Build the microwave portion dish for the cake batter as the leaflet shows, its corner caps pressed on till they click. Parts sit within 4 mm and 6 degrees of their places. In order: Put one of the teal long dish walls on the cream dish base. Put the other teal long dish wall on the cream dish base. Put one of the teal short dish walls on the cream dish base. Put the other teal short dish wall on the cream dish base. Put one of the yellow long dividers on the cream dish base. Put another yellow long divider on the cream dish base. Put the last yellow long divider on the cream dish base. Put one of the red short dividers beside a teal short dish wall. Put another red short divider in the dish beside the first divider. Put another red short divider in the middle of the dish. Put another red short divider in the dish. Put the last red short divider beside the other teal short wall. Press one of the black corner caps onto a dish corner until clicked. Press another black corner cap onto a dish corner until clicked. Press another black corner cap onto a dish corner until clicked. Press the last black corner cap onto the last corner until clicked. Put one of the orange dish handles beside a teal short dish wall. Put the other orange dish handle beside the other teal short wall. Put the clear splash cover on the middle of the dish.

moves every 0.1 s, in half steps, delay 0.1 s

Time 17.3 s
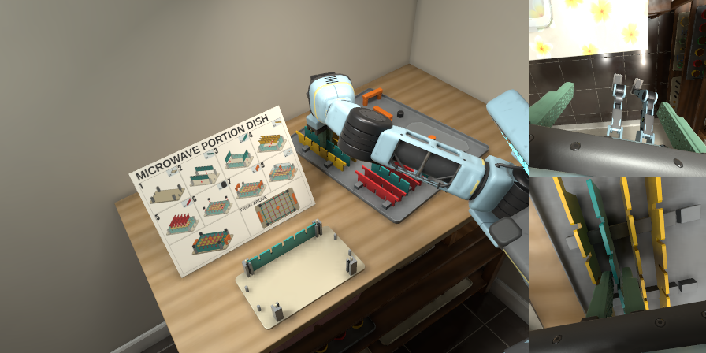C544 R519719500500600500579500561013e534649426 L552668264500600501478499598110e594632202

hold
hold
hold
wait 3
Re492522495
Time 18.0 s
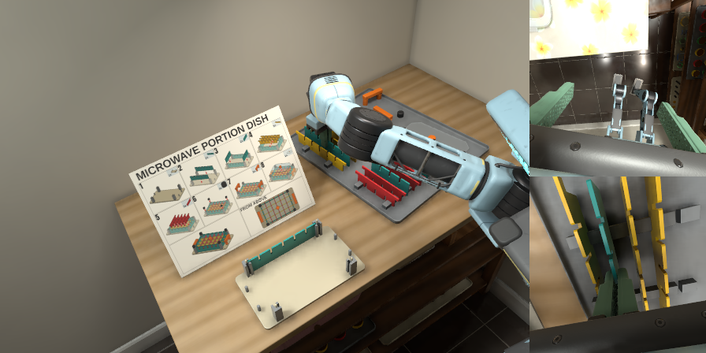C544 R519719500500600500579500561003e534649426 L552668264500600501478499598110e594632202

Re485542491
Re485550489
Re487554491 Le498502500
R500500500e491556493
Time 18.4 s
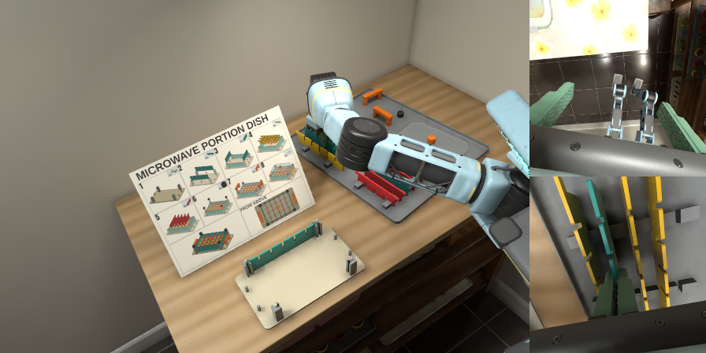C544 R519719500501600500579500561003e532656424 L552668264500600501478499598110e594633202

Re496554496
R498498498e498544498
R500486500e500512500
R500468500e500486504
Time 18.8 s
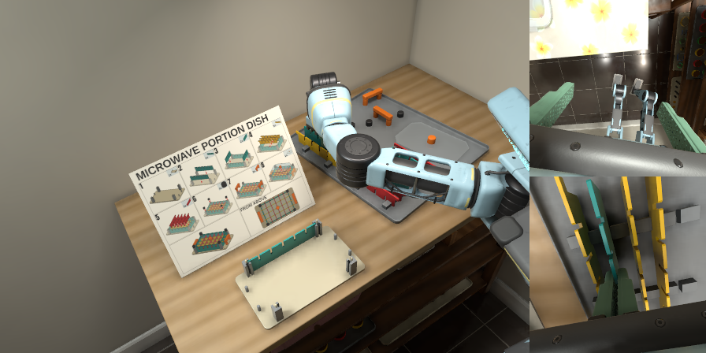C544 R519719500501600500579499561003e531667424 L552668264500600501478499598110e594632201

R500440498e502468504
R505422488500498500500e499456492
R520422456500488500500
R533438421500476500500
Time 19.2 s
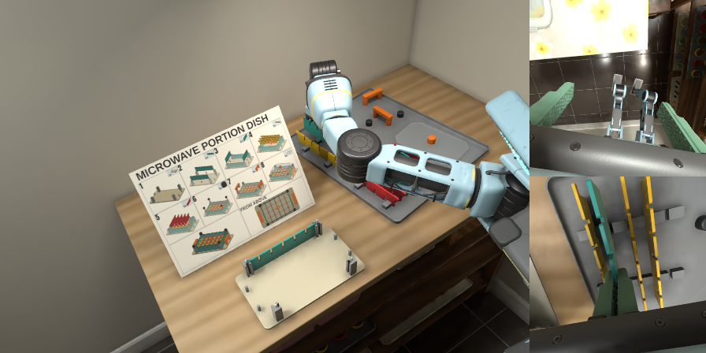C544 R520705498500600500578500562003e529659420 L552668264500600501478499598110e594633202

R539460396500464500500
R545482386500452498500e475492392
R546496384498448498500e483510391 Le500500500
R540500380498446498500
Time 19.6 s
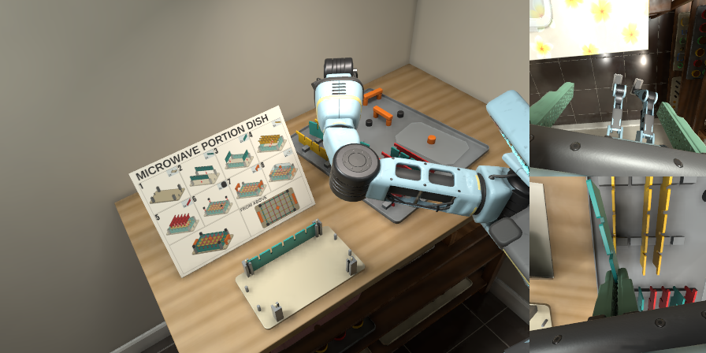C544 R528698478499600501561500580003e525657402 L552668264500600501478499598110e594633202

R528502375500446498500
R512502375500446498500
R490502376498446498500
R470502384498450496500
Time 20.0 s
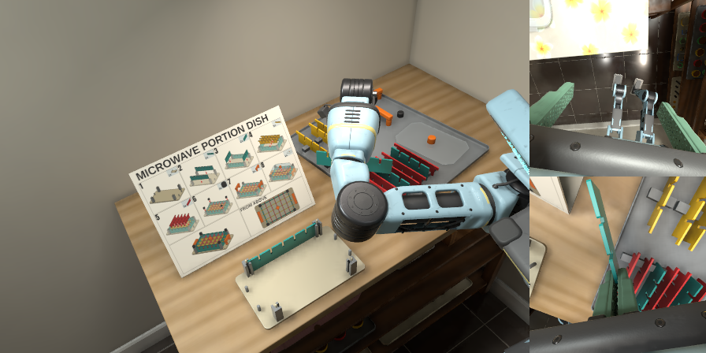C544 R534698452499600501525499597003e524660377 L552668264500600501478499598110e594633202

R458500401500464498500
R453500420500478500500
R464502449498490500500e516518456
R476502472e505528486
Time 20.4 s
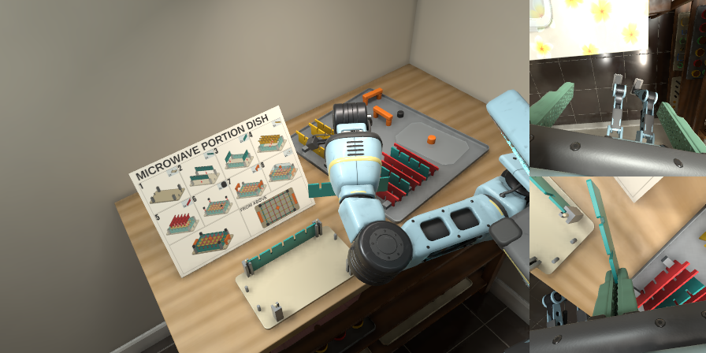C544 R526698431500600501497499600003e530662356 L552668264500600501478499598110e594633202

R487502489
R496500496
R500498500500500500500
hold
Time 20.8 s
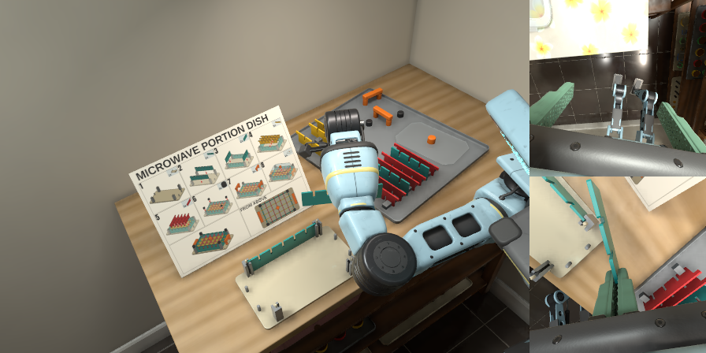C544 R522698427500600500496500600003e531666354 L552668264500600501478499598110e594633202

hold
Re497524506
Re493548515
Re492554521
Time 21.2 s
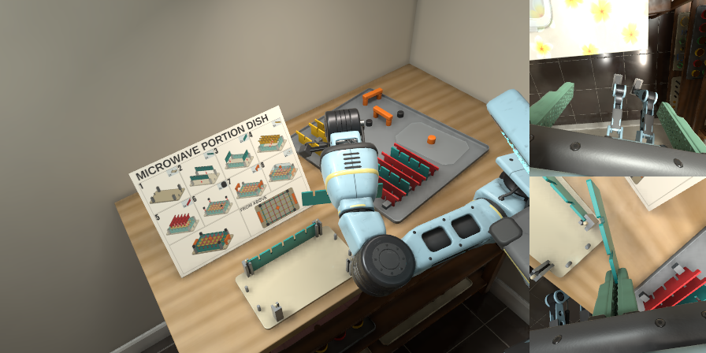C544 R522698427500600500496500600003e531668355 L552668264500600501478499598110e594633202

Re495540514
hold
hold
hold
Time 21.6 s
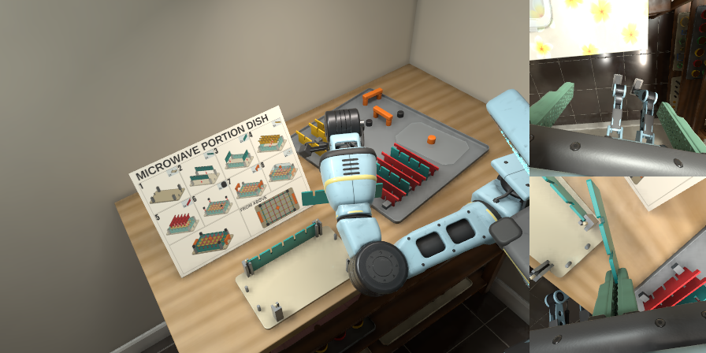C544 R522698427500600500496500600003e529676358 L552668264500600501478499598110e594633202

hold
B500500501
R500500498 B498499509
B495498523
B492496538
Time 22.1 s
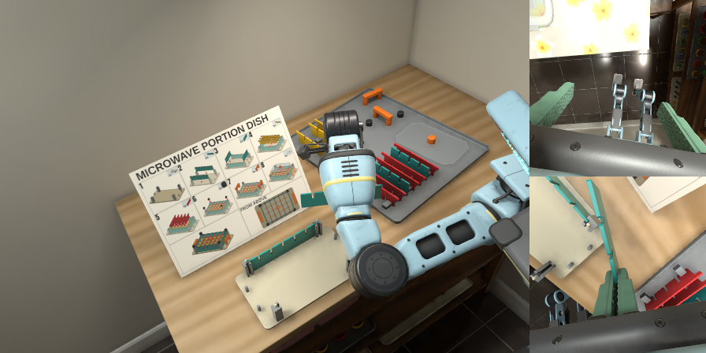C544 R521698425500600500494500600003e530676357 L554668263500600501477499597110e595633201

B490495551
B489493561
B488492568
R500500502 B487492572
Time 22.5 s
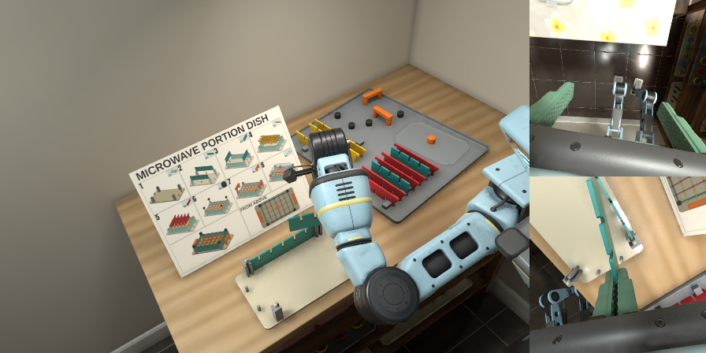C544 R511698408500600500478500598003e530676344 L570668254500600501461499592110e618633200

B486492572
B487492568
B489493559
B491495549
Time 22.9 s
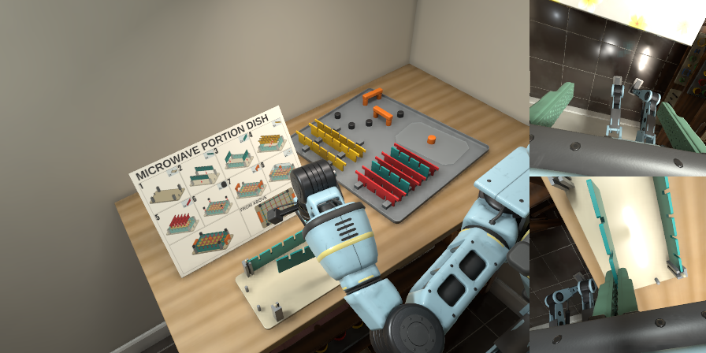C544 R502698383500600500456500590003e536676322 L595668246499600501441499581110e658633205

B493497536
B496498522
hold
hold
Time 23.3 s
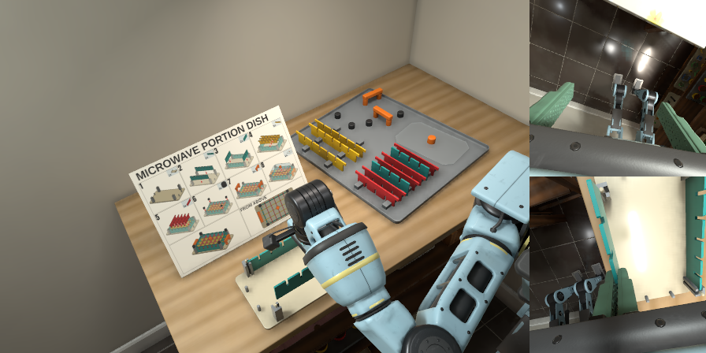C544 R501698373500600500450500586003e539676316 L603668244499600501435499576110e669633208

hold
hold
hold
hold
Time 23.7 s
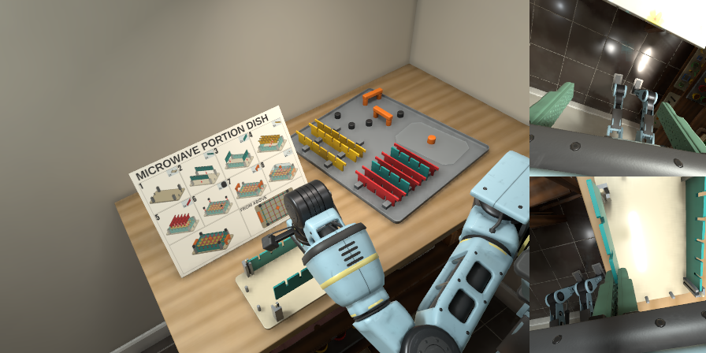C544 R500698374500600500450500587003e539676316 L603668244500600501435499576110e669633208

hold
R500520502e507498493
R500538504e513496489
R500536504e513494489
R500524502e509494491
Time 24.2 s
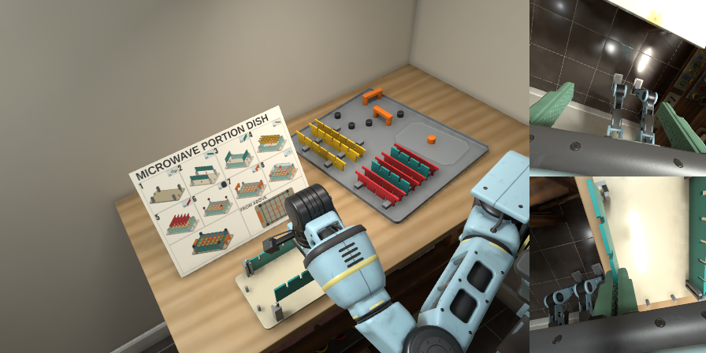C544 R500702374500600500450501587003e540675315 L603668244500600501435499576110e669633208

R500520500e507494493
R500520500e507496493
R500524500e506504496
R500530500e506514496
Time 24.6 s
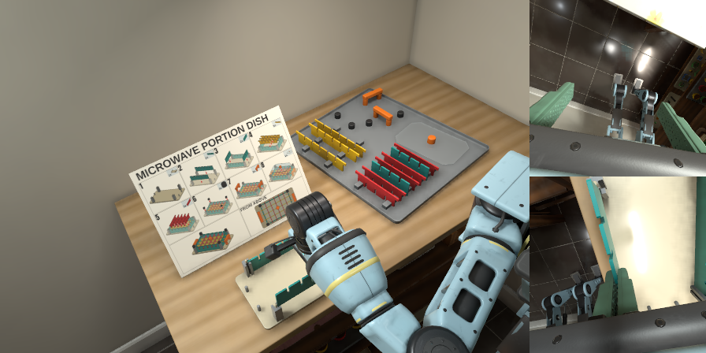C544 R500707374500600500450500587003e542674314 L603668244500600501435499576110e669633208

R500534500
R500532500
R500530500
R500528500
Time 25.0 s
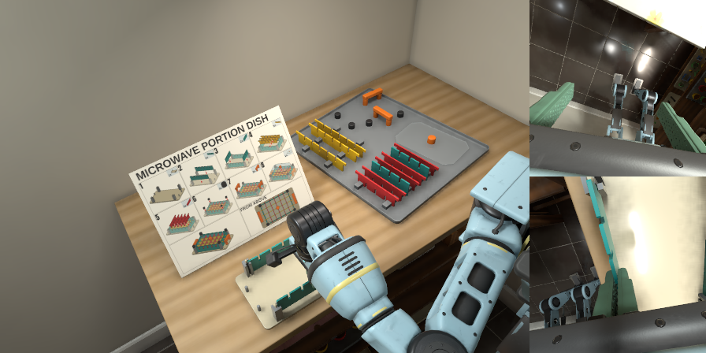C544 R500714374500600500450500587003e543677313 L603668244500600501435499576110e669633208

R500520500
R500512500
hold
hold
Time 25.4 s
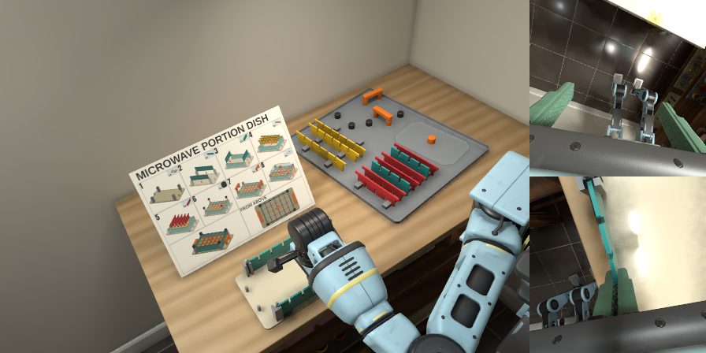C544 R500718374500600500450500587003e543680313 L603668244500600501435499576110e669633208

R500500500
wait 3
R500500500500500500510
hold
hold
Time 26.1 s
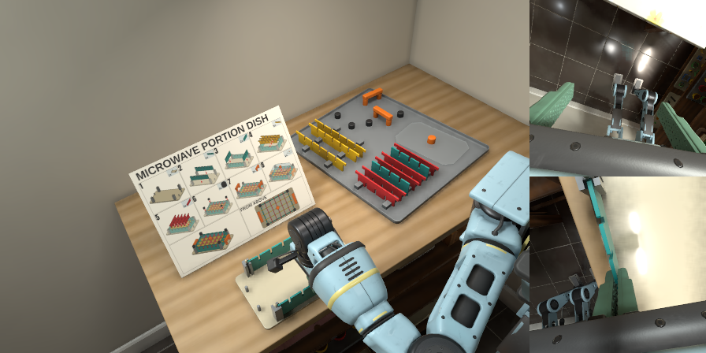C544 R500718374500600500450500587010e543680313 L603668244500600501435499576110e669633208

hold
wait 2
R500486500
R502468502
R509446513
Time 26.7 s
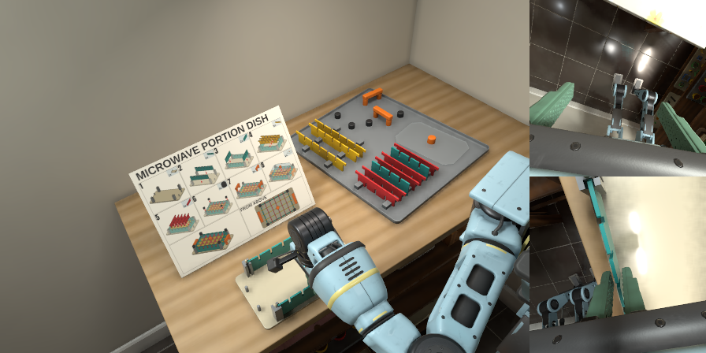C544 R500717374500600500450500587013e543680313 L603668244500600501435499576110e669633208

R523436532500504500500e484436505
R546454564500518500500e472438520
R566480595500534500500e457450538
R575498610500550500500e446452553
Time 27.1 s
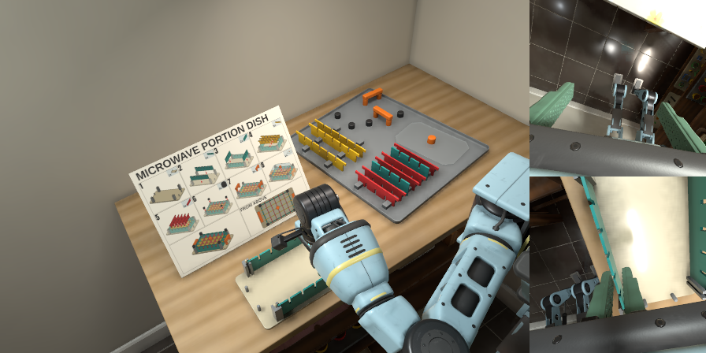C544 R506706382500600500455500589013e539669315 L603668244500600501435499576110e669633208

R577502610500560498500
R577500610502564498500
R578500612502566500500
R577502610500566500500
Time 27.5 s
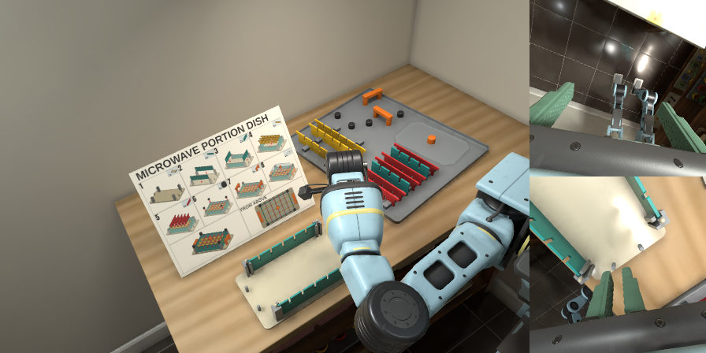C544 R524705408500600500501500600013e522661335 L603668244500600501435499576110e669633208

R578502612500566500500
R577500610502564498500
R577500610502564498500
R577500608502562500500
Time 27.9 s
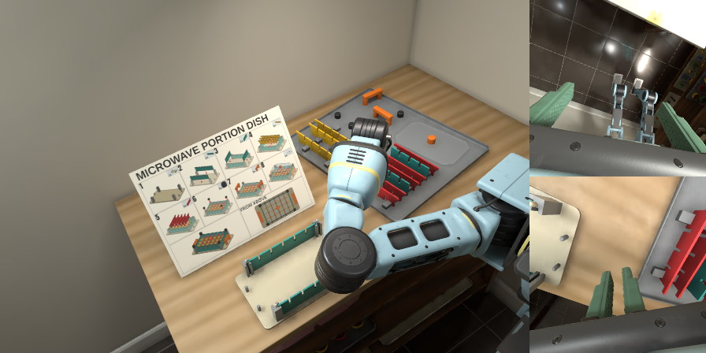C544 R541706432500600500548500588013e511659366 L603668244499600501435499576110e669633208

R577502610500560500500
R569506599500544500500
R559512583502526500500
R537518553502512500500
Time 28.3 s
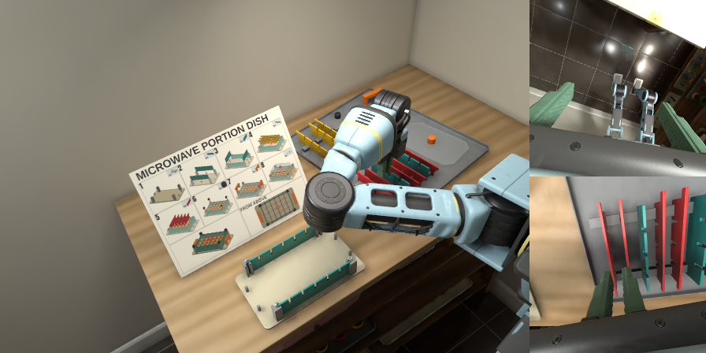C544 R557707454500600499577501563013e511658396 L603668244499600501435499576110e669633208

R514524523
R502516506
hold
R500500500
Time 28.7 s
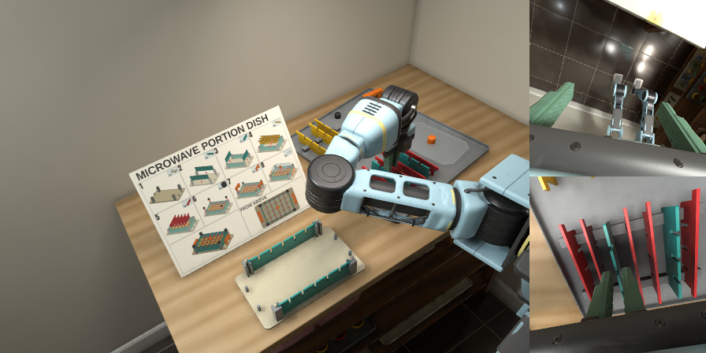C544 R560710459500600500579501561013e512658400 L603668244500600501435499576110e669633208

hold
hold
R498510498
R500522496
R500532496
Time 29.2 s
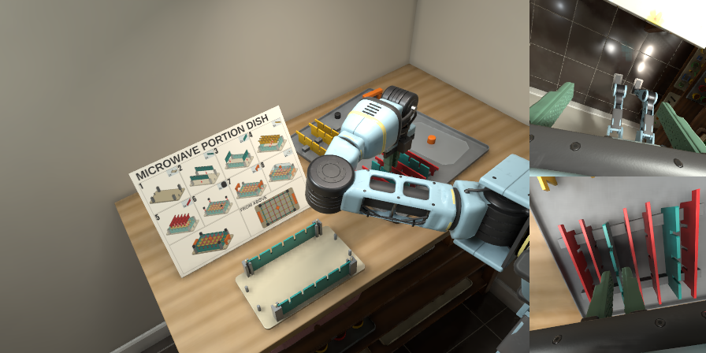C544 R560711459500600500579500561013e512658399 L603668244500600501435499576110e669633208

R500534498
R500528500
R500520500
R500510500
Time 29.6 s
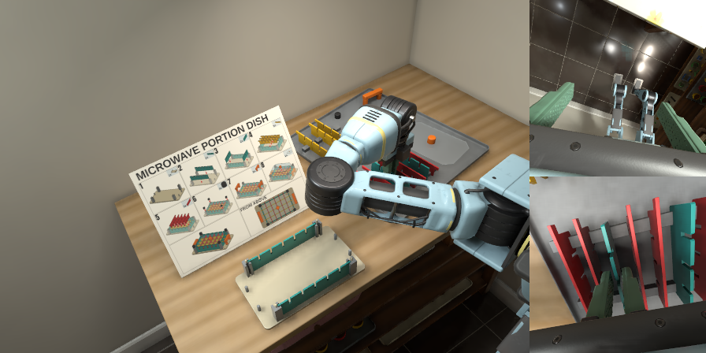C544 R560718459500600500579500561013e512659399 L603668244500600501435499576110e669633208

R500504500
hold
hold
R500500500500500498487
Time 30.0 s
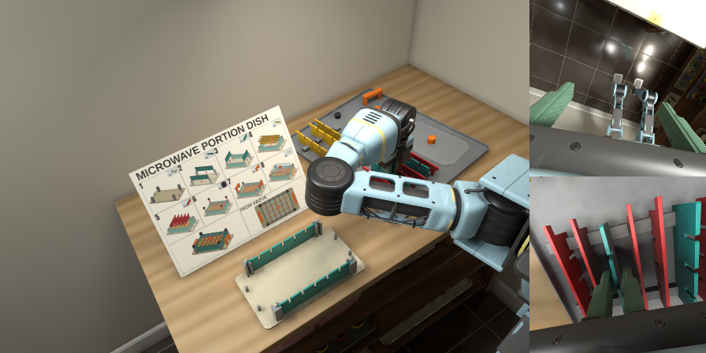C544 R560719459500600500579500561013e512659399 L603668244500600501435499576110e669633208

hold
hold
hold
hold
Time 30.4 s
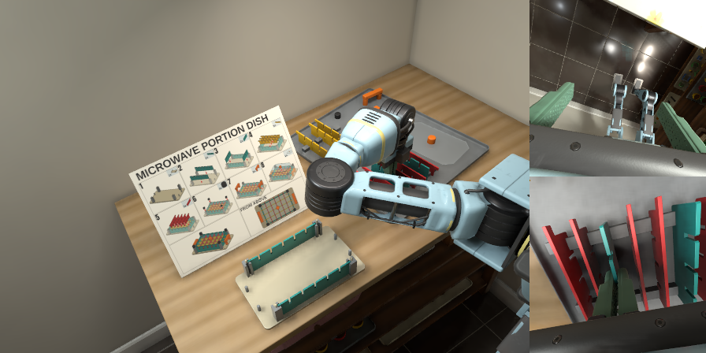C544 R560719459501600500579500561004e511659399 L603668244500600501435499576110e669633208

hold
R500486500
R500466500
R496436496
R489414485
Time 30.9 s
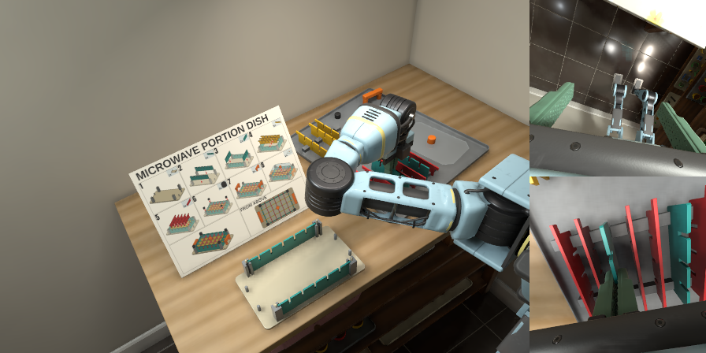C544 R560714458501600500579500561003e512659399 L603668244500600501435499576110e669633208

R462424453500502500500
R435448419500504500500e489488389
R419472400500506500500e496488360
R413488393498508500500e507498347
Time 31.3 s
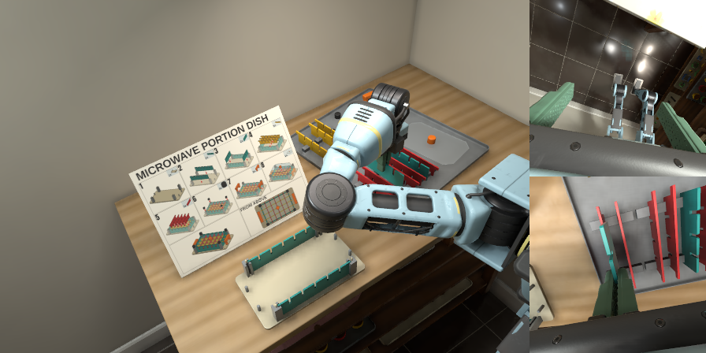C544 R550700447501600501581499559003e510657385 L603668244500600501435499576110e669633208

R415498395498508500500e525488347
R415500397498508502500e536498356
R413498393498508502500e551494363
R417500397500508500500e556502379
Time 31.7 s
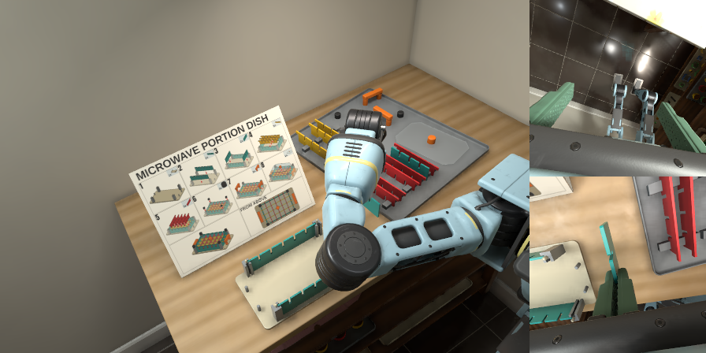C544 R529699421501600500584499553003e517656346 L603668244500600501435499576110e669633208

R422502404500506500500e556508401
R433506419498504502500e548506426
R455514448498502502500e534492455
R478520474e518492476
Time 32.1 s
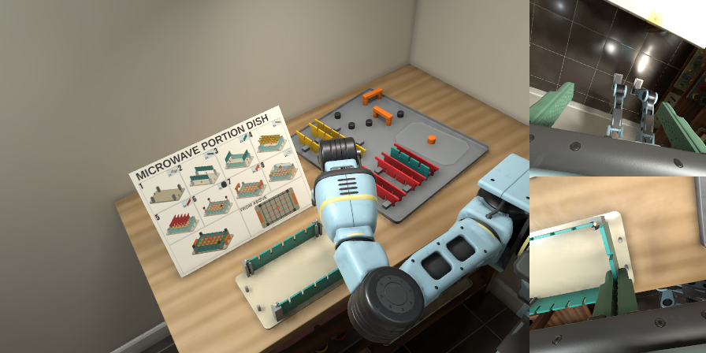C544 R515701404500600500586499551003e528656328 L603668244500600501435499576110e669633208

R493516493
R498506500
hold
hold
hold
